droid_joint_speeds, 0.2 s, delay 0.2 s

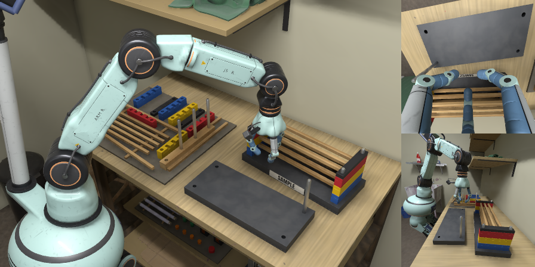R joints 42 25 81 7 66 -98, 403 -363 202, 1 -1 -100, 59 81 -1, 40, tips 0 -28 147, 24 14 147, -24 14 146. Torso joints 220. Base. Camera -426 -884 1033, 57 55 -61, 67 -74 -4

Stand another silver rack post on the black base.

[-0.37, -0.38, 0.55, -0.05, -0.20, 0.30, 0.72, 0.000, 0.000, 0.000, 0.000, 0.000, 0.000, 0.000, 0.000, 0.000, 0.000, 0.000, 0.000, 0.00]
